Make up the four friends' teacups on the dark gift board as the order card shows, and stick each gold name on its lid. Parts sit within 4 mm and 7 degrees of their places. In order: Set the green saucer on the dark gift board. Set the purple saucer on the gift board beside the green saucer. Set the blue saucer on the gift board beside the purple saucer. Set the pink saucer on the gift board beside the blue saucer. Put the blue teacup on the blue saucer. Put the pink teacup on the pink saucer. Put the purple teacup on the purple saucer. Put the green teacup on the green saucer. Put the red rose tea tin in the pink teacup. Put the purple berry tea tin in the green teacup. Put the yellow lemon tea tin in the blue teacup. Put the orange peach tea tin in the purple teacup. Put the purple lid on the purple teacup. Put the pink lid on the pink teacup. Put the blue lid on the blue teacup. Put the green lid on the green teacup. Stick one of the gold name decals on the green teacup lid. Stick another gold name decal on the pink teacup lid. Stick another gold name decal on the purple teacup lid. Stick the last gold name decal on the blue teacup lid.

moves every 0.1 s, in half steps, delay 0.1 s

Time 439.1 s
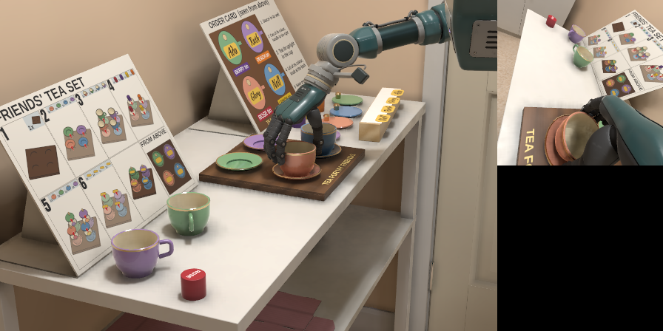C522 R522655637500600500414500448071t515503625i521588625m504590625r488591622l472592608e618590672

Rt500504500i500501500m500495500r500496500l500496501
Rt500502500i500498500m500501500r500494500l500495500
Rt500506500i500494500m500499499l500499499
R501498498t500508500l499501499
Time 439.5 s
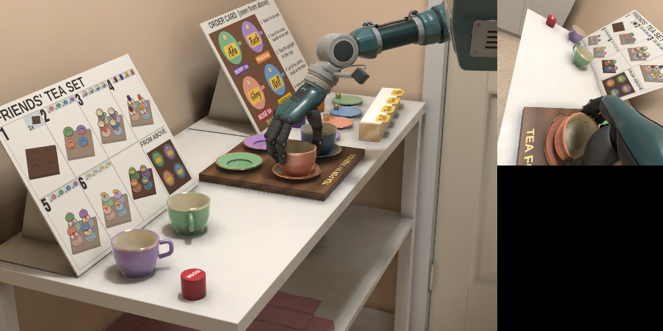C522 R522655637500600500414500448068t516505625i521587625m504589625r488583622l474582611e618590672

Rt500509500m500496500l499502498
Ri500494500r500498500l499502498
hold
hold
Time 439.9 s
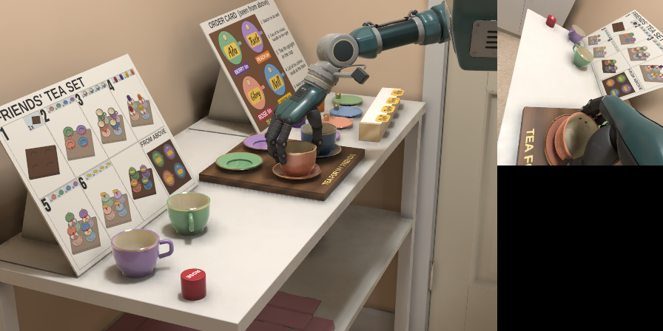C522 R522655637500600500414500448067t516506624i521587625m504588626r487582622l473583609e618590672

hold
R501492498500504500500
R501486498500508500500
R499482497500518500500
R500484496500526500500
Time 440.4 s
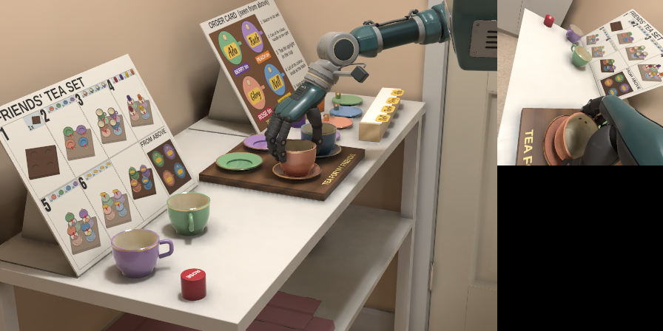C522 R521653638500600500412500453067t516505624i521587625m504588626r487582622l473583609e620590671

R500484496500534500500
R499488497500538500500
R499490497502540501500
R497490497502540501500
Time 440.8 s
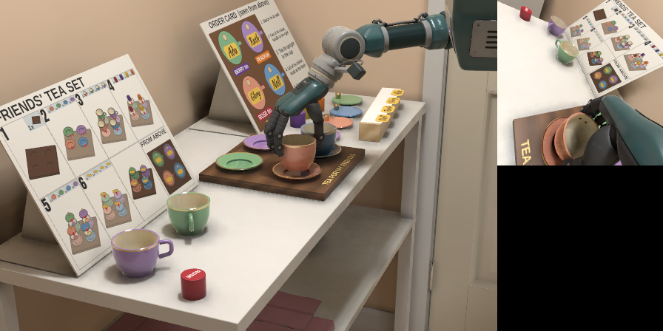C522 R521651637500600499404500474067t516505624i521587625m504588626r487582622l473583609e624597665

R497490497502540501500
R498492499500540500500
R499494497500540500500
R499494497500538500500
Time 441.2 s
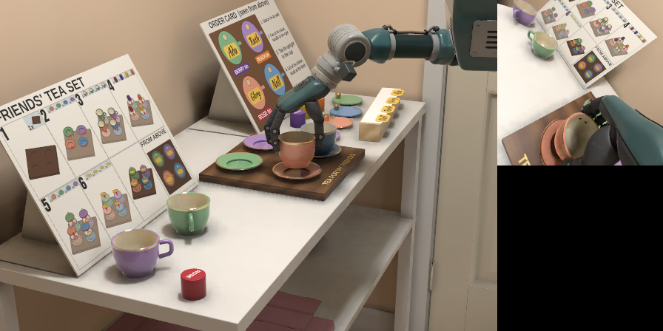C522 R521649637500600500400500501067t516505624i521587625m504588626r487582622l473583609e625607655

R498496495502538501500
R497496497502540501500
R497496497502540501500
R499496497500540500500
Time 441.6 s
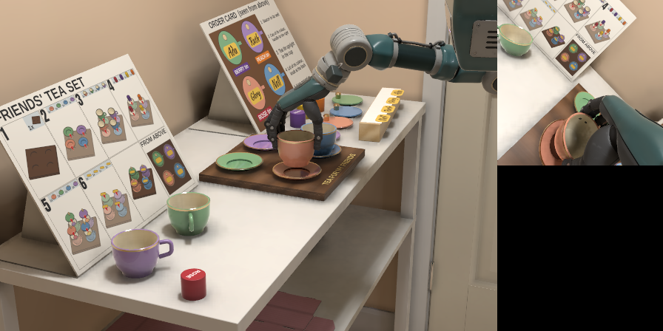C522 R520648637500600500405500532067t516505624i521587625m504588626r487582622l473583609e623616645

R499496497500538500500
R500496496500538500500t499509500
R500496496501536498500
R499496497501532498500
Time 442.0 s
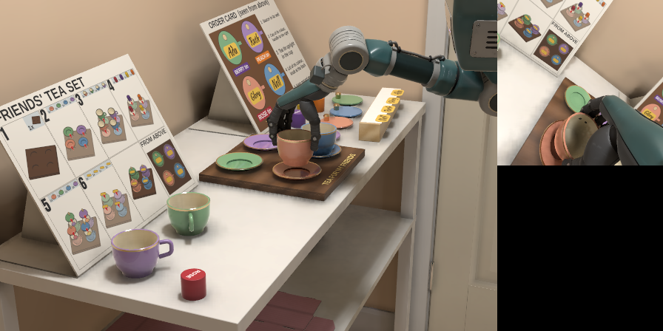C522 R520648637500600499415500553067t515505624i521587625m504588626r487582622l473583609e619623635

R499498497502524501500
R499498497502516501500
hold
hold
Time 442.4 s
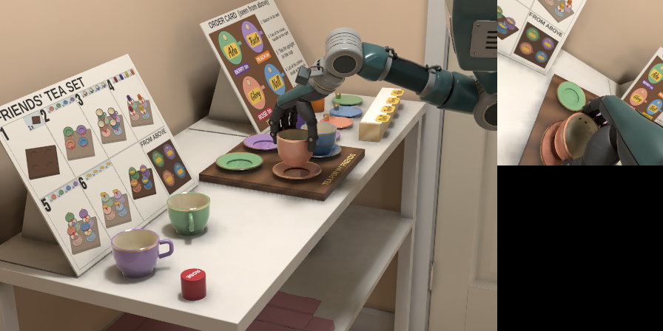C522 R519648637500600500425500566067t515505624i521587625m504588626r487582622l473583609e617626631

hold
R502508501
R504516502
R506524502
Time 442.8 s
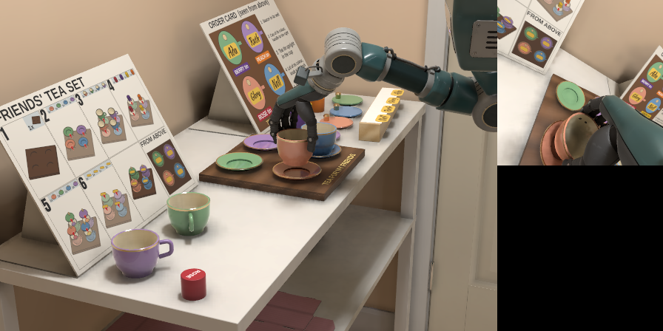C522 R519649637500600500424500566067t515505624i521587625m504588626r487582622l473583609e617626631

R506526500
R504524500
R501518498t500507500i499496500
Rt500502500i500499500m500499500r500499500
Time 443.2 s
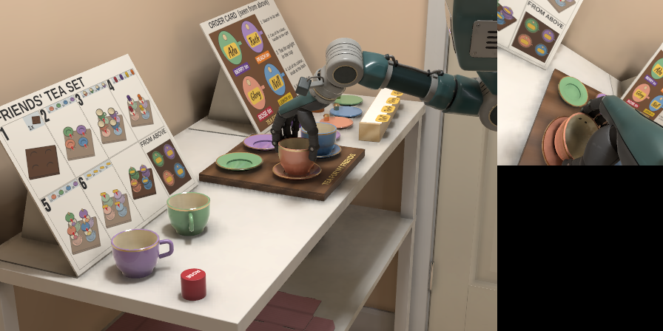C522 R520654638500600500425500566067t515505624i521587625m504588626r487582622l473583609e620625630

Rt500499500i500501500m500501500r500501500
Rt500499500m500502500r500502500l500502500
R501496498t500498500i500502500m500502500r500503500l500503500
Rt500498500i500503500m500503500r500503500
R501496498t500495500i500507500m500506500r500507500l501504500
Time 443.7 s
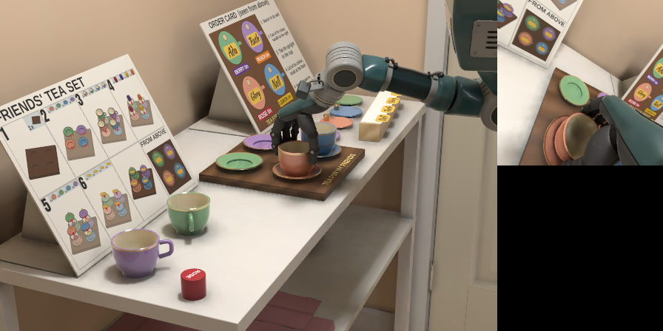C522 R520654638500600500424500566071t515503624i521589625m504590626r487584622l473586609e620625630

Rt500491500i500510500m500509500r500514500l500511497
R501498498t500493500r500513500
Rr500508499l499508496
hold
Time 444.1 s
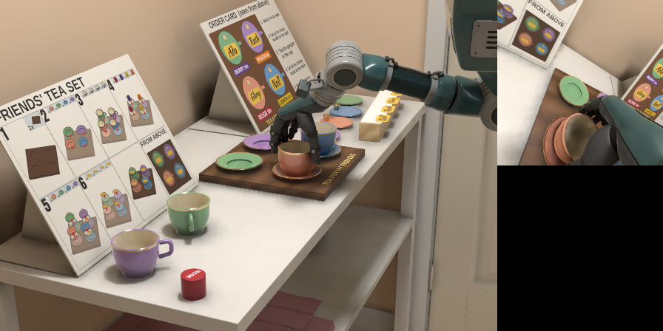C522 R520654638500600500424500566090t515495624i521599625m504599626r487598622l473596606e620625630

hold
R501488498t500498500i500502500m500502500r500502500l499504498
R500474496l499505498
R493456486
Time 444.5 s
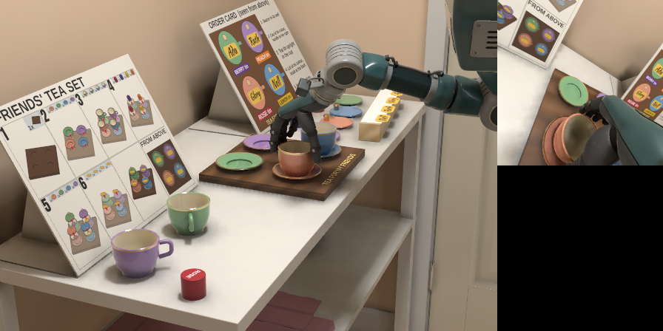C522 R520652637500600500424500566094t515492624i521601625m504601626r487601622l472598606e619626630

R481448473
R461460447
R444480425500498500500
R435496412
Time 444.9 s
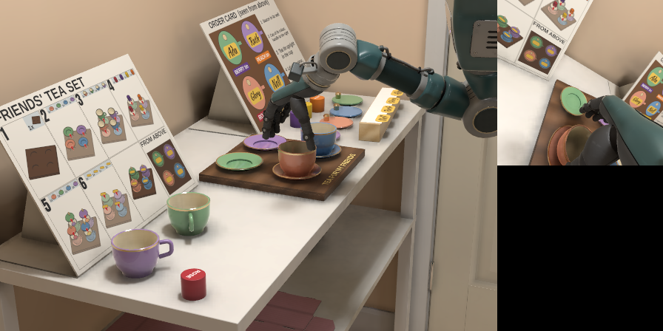C522 R513644628500600500424500565094t515492624i521602625m504601626r487601622l472601604e607630627

R432500407500496500500
R432502407e415514459
R433502405e411504479
R431502406500498500500e407496494
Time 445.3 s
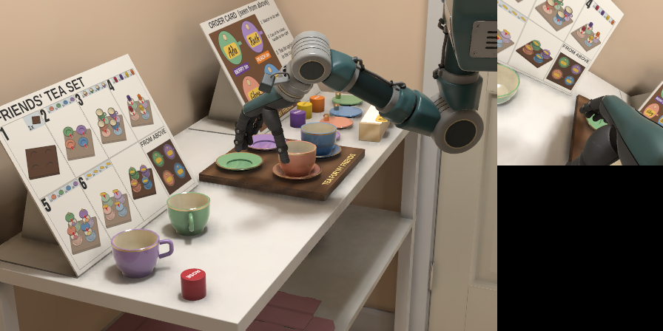C522 R498644608500600501423500564094t515492624i521602625m504601626r487601622l472601604e589633619

R432504407e409492490
R432504407497496501500e417492466
R432504407e425492445
R433504405
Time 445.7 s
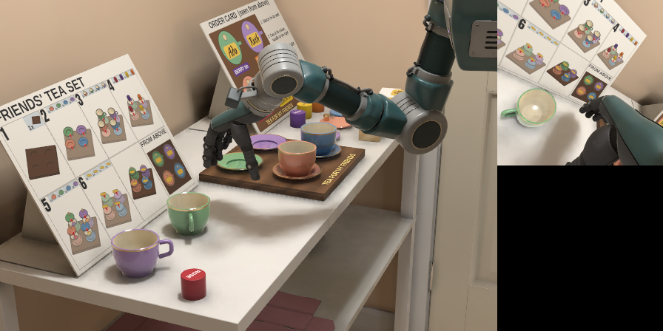C522 R485645592500600500422500562094t515492624i521602625m504601626r487601622l472601604e572631613

R433504405500498500500
R432502407500496500500e430478439
R432502407e420468463
R432502407499496502500e408456481
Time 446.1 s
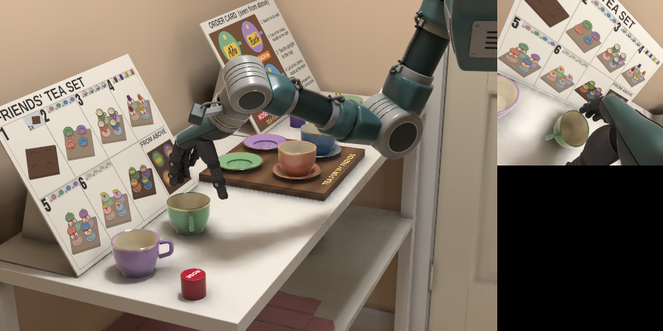C522 R471646573501600500421500561094t515492624i521602625m504601626r487601622l472601604e557627601

R434502408e404446486
R438502414e413442481
R447502424499498502500e426444474
R462500445e449456477
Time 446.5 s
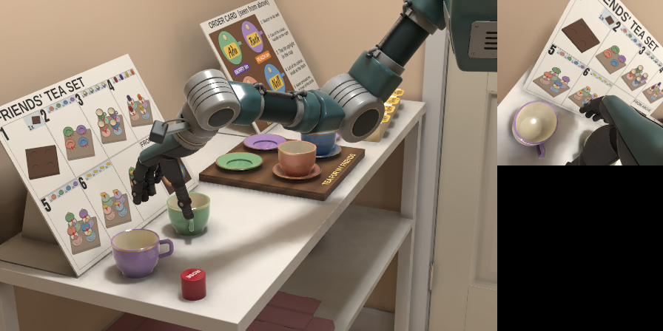C522 R458647556500600501420500560094t515492624i521602625m504601626r487601622l472601604e540616597

R476498464e467470484
R489498485
hold
hold
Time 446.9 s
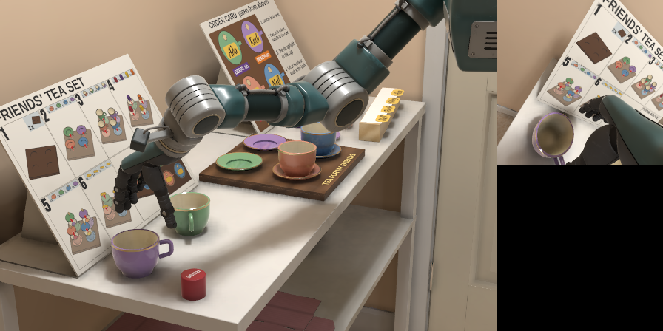C522 R455647551500600500420500559094t515492624i521602625m504601626r487601622l472601604e535612594

hold
R503500499
R503500499
R502502501
hold
R502500501
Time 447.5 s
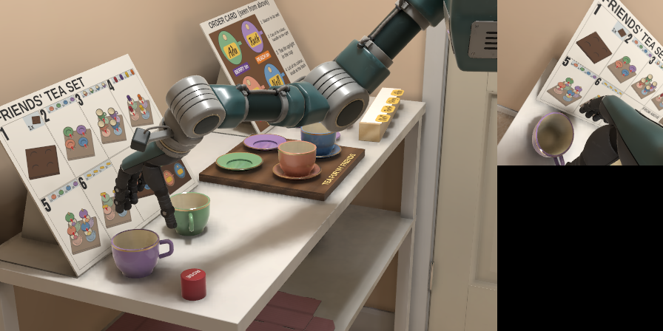C522 R455647552500600500420500559094t515492624i521602625m504601626r487601622l472601604e536612595

R503498499
hold
R501500498
R497504492
R492508484500502500500e483482489
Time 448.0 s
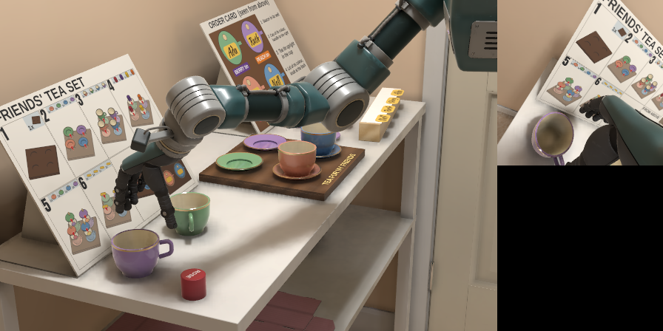C522 R455648551500600500420500559094t515492624i521602625m504601626r487601622l472601604e535612594

R484522472500506500500e471468481
R478534465500506500500e465460475
R484544472500504500500e472468478
R493544486500502500500e483480489
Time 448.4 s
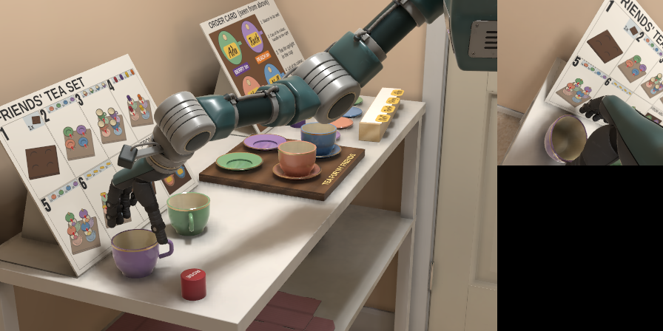C522 R451655545500600500422500562094t515492624i521602625m504601626r487601622l472601604e530606590

R501536498e492490499
R502524501e494494500
R502512501
hold
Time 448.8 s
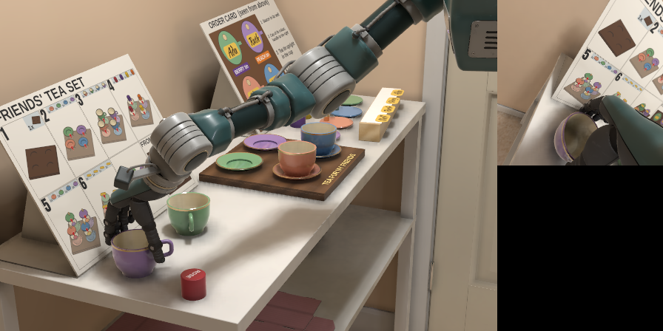C522 R451659545500600500422500562094t515492624i521602625m504601626r487601622l472601604e529604590

hold
Rt500503500i500496500m500498500r500497500l500499500
Rt500508500i500491500m500492500r500492500l501495503
Rt500512500i500488500m500489500r500488500l500496502
Rt500511500i500488500m500489500r500488500l500498501
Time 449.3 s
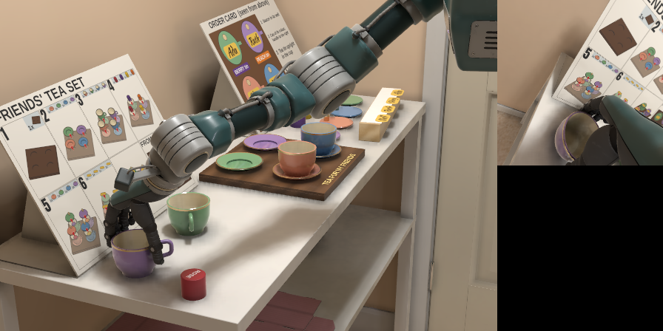C522 R451660545500600500422500562078t515500625i521592625m504594626r487593622l472597606e529604590

Rt500509500i500495500m500495500r500495500l500499501
Rt500505500i500501500m500495500r500496500l500495502
Rt500502500i500498500m500499500r500496500l500489503
Rt500506500i499495500l500490502
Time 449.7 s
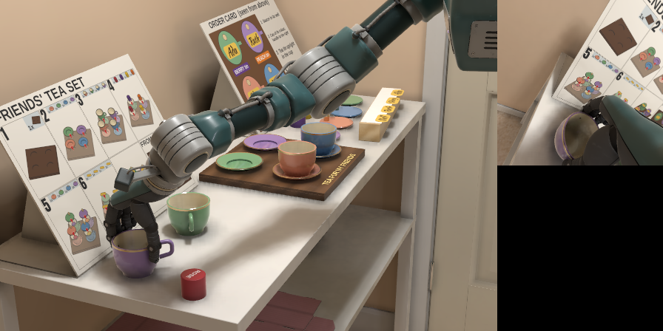C522 R451660545500600500422500562069t515505624i521589625m504589626r487587622l472594607e529604590

Rt500509500i499494500m500498499
hold
Rt500509500m500496499r500498500l500499500
Ri500494500m500496500
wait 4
R502496501
hold
hold
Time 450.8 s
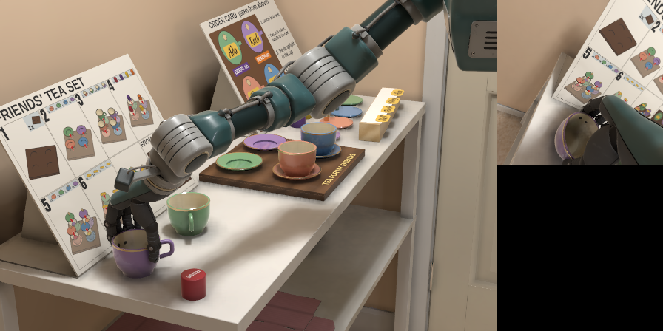C522 R451659545500600500422500562067t515506624i521588625m504588625r487583622l472585609e529604590

hold
R502486501e490490509
R504470506e484484524
R509452525499496502500e478480558
R520442547500490500500
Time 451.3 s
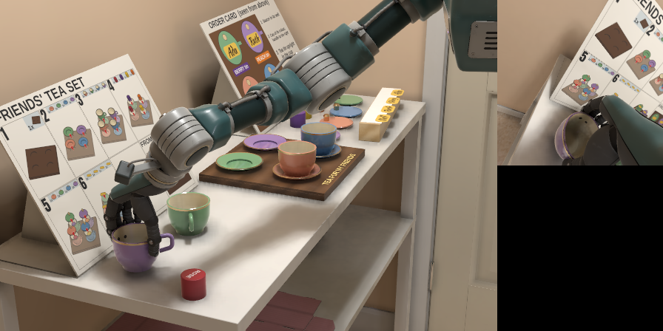C522 R451655547500600500421500562067t515506624i521588625m504588625r487583622l472585609e526602596

R530438573500486500500
R537442589500482500500
R541456599500480500500
R543470605501478498500
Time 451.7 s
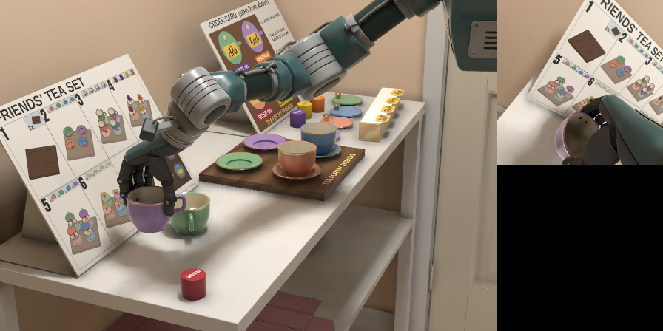C522 R458644564499600500415499552067t515506624i521588625m504588625r487583622l472585609e529603618

R545484605501478498500e546496623
R544494607501478498500e554490622
R544498607500478500500e562484617
R544500607500478500500e571478612
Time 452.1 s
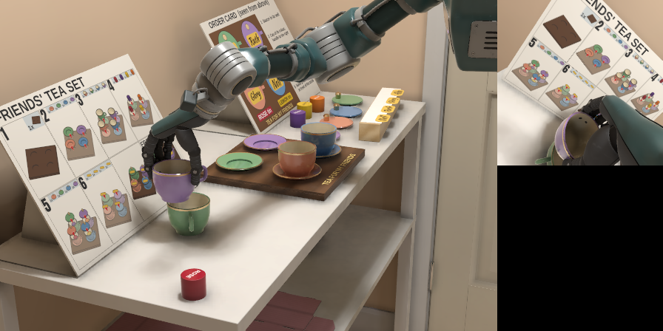C522 R467642586500600500408500538067t515506624i521588625m504588625r487583622l472585609e540602643

R545500605500478500500e577470606
R543502605501478498500e580462600
R543502605501478498500
R544502607500478500500t499509500
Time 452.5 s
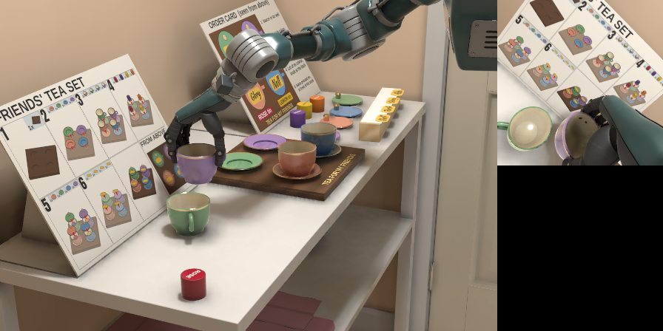C522 R475643607500600500403500523067t515506624i521588625m504588625r487583622l472585609e556595663

R544504607500478500500
R544504607500478500500
R543506605500478500500
R545504605500478500500
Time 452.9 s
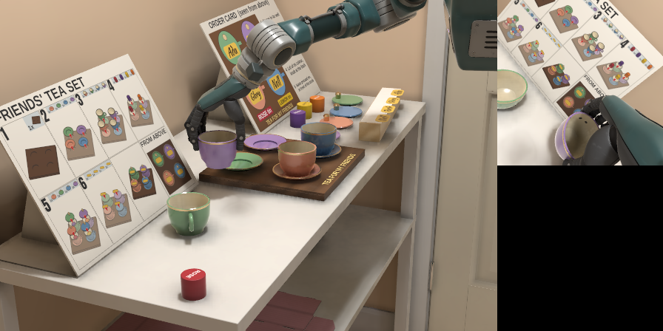C522 R484644629500600500400500508067t515506624i521588625m504588625r487583622l472585609e575583677

R545506605500478500500
R545504605500478500500
R545506605500478500500
R545506605500478500500
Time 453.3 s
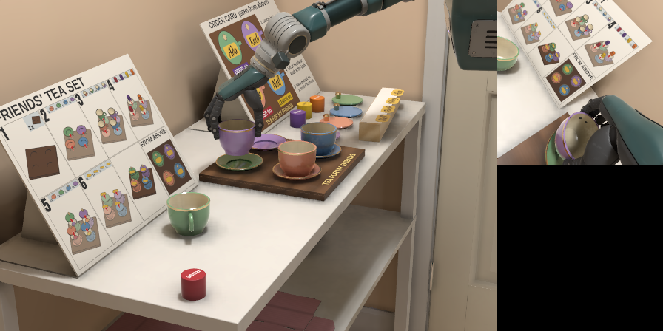C522 R493646651500600500400500493067t515506624i521588625m504588625r487583622l472585609e589569684

R545506605501478498500
R544504603501478498500
R540504592500480500500
R534504579500482500500
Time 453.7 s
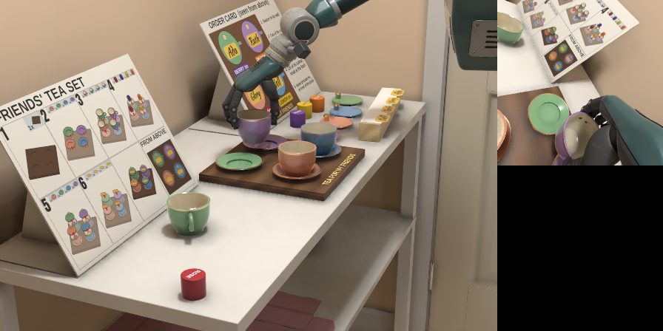C522 R501647672500600500402500478067t514506624i521588625m504588625r487583622l472585609e596560686

R525502554500488500500
R515498532500492500500
R509498510
R504498502
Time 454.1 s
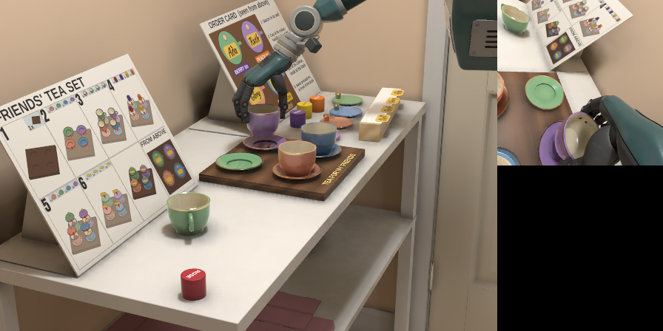C522 R505648681500600500404500472067t514506624i521588625m504588625r487583622l472585609e598558686

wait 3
Rt501509500
R500496494
hold
hold
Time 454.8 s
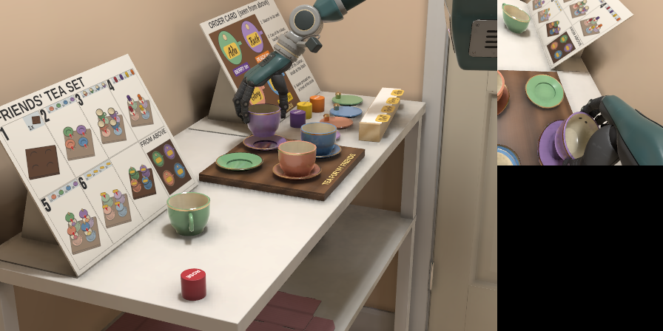C522 R505648680501600500404501472067t515506624i521588625m504588625r487583622l472585609e598558686

hold
R503506497
R505516498
R505526498
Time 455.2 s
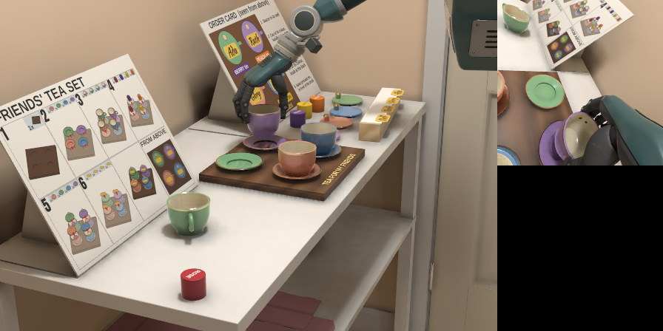C522 R505650680501600500404501472067t515506624i521588625m504588625r487583622l472585609e598559686

R503526499
R503524497
R503520497t500507500i500496500m500498500
Rt500502500i500499500m500499500
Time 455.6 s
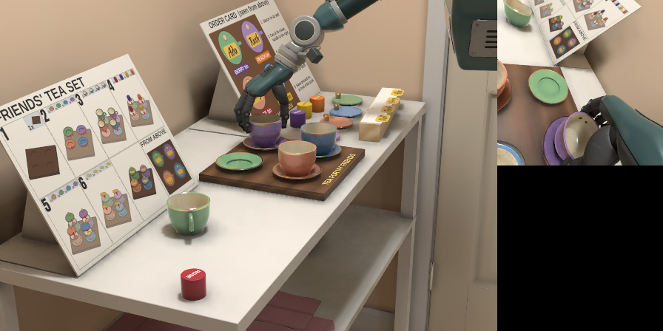C522 R505655681501600500404501472067t515506624i521588625m504589625r487583622l472585609e596561685

Rt500499500i500501500m500501500r500501500l500501500
R502496496t500499500i500501500r500502500l500502500
Rt500498500i500502500m500502500r500503500l500503500
R502494496t500498500i500503500m500503500r500503500l500503500
Rt500495500i500506500m500506500r500507500l501503500
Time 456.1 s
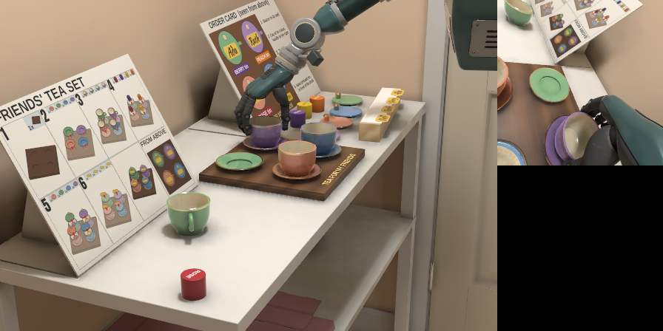C522 R505655681501600500404501472073t515503624i521590625m504591625r487585622l472588609e596561685

Rt500491500i500509500m500509500r500513500l500510497
Rr500512500
Rr500508500l499508497
hold
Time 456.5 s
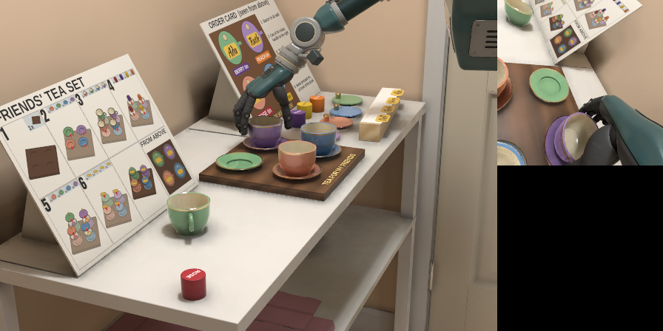C522 R505655681501600500404501472090t515494624i521599625m504600625r487600622l472598606e597561685

Rl500502499
R501490498t500498500i500502500m500502500r500502500l500503499
R501478498
R498462490501502503500
R495450476502508501500
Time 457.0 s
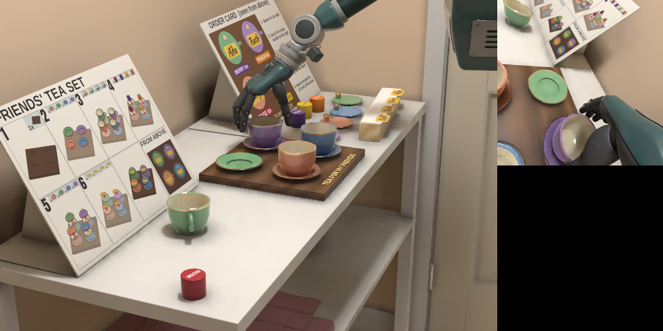C522 R505651680500600500404500473094t515492624i521601625m504601625r487601622l472601604e598559686

R489452454500514500500
R480470433500520500500
R475490418500524500500
R469498407500528500500
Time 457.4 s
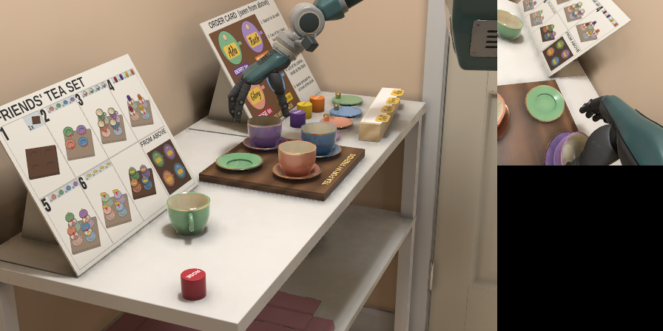C522 R502645669500600500401500485094t515492624i521601625m504601625r487601622l472601604e597558686

R469498403500532500500e463538495
R466500393500536500500
R463500390501538503500
R463504385501538503500
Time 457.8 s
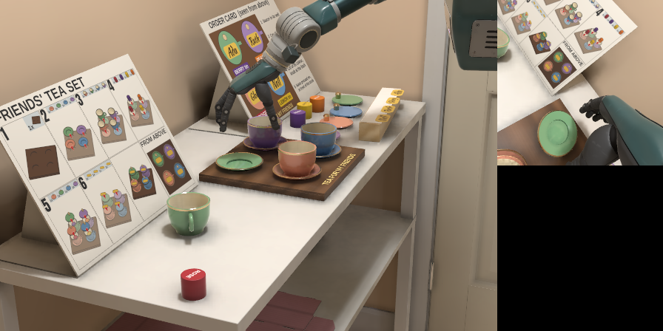C522 R495645648501600500400501508094t515492624i521601625m504601625r487601622l472601604e588569684

R463502385499538502500
R463502385500538500500
R463502385500538500500e406586439
R464504383500538500500e401580426
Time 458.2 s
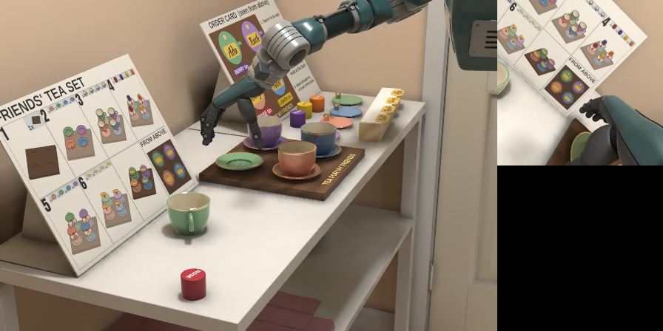C522 R486646623500600499407500536094t515492624i521601625m504601625r487601622l472601604e571587674

R466504384502536501500
R465504386503536499500
R466504389501536498500
R470502401500532500500
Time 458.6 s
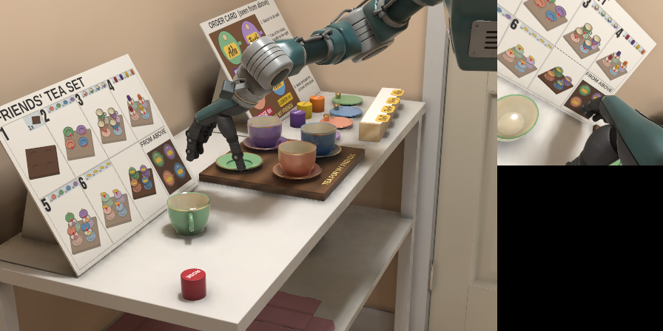C522 R479646603500600500417500556094t515492624i521601625m504601625r487601622l472601604e552601655

R477502415500526500500e441528413
R484502439502518501500e457514437
R488500460500512500500
R495502481500506500500
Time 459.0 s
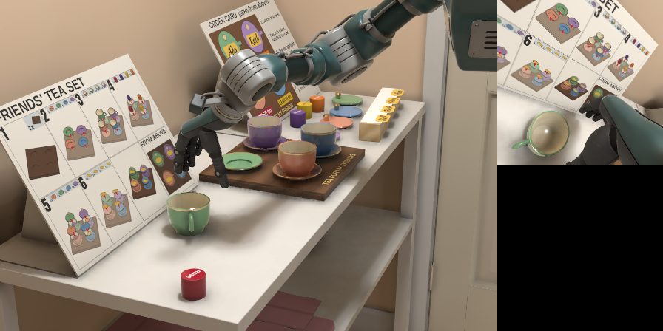C522 R475647590500600500426500567094t515492624i521601625m504601625r487601622l472601604e543606641

hold
R503500499
hold
hold
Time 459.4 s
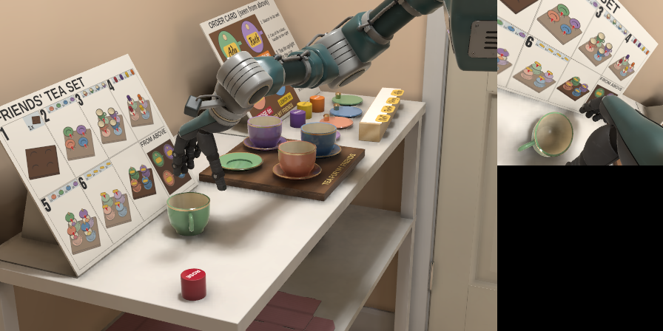C522 R475647589500600500427500568094t515492624i521601625m504601625r487601622l472601604e542606640

hold
hold
R503500499
hold
hold
R501500498
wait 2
R495504491
R487510484500498500500
R477524471500496500500
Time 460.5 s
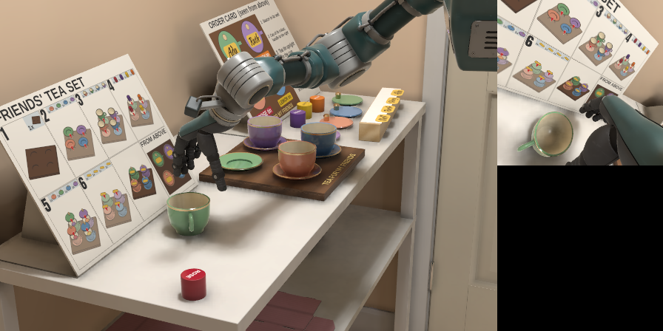C522 R474648589500600500427500568094t515492624i521601625m504601625r487601622l472601604e542606639

R473536467500494500500
R480546475
R492546488
R500538496499498502500
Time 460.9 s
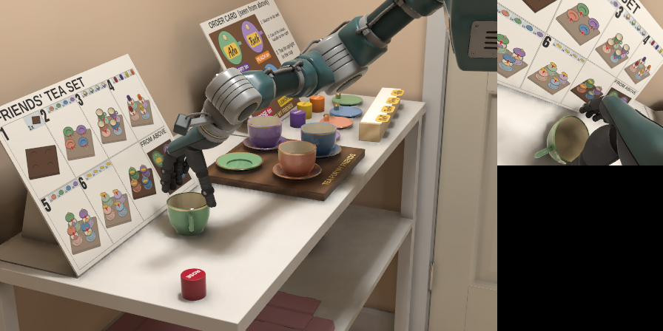C522 R469656584501600500425501566094t515492624i521601625m504601625r487601622l472601604e541609633

R501526498
R501512498
hold
hold
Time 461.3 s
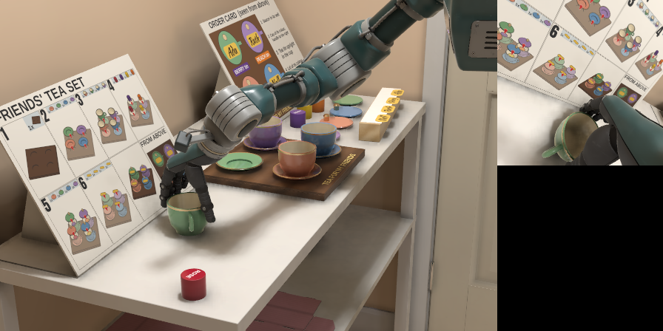C522 R469660584500600499424500565094t515492624i521601625m504601625r487601622l472601604e542610633

Rt500502500i500496500m500498500r500498500l500502499
Rt500508500i500491500m500492500r500492500l500498501
Rt500512500i500487500m500488500r500489500l500495503
Rt500511500i500488500m500488500r500489500
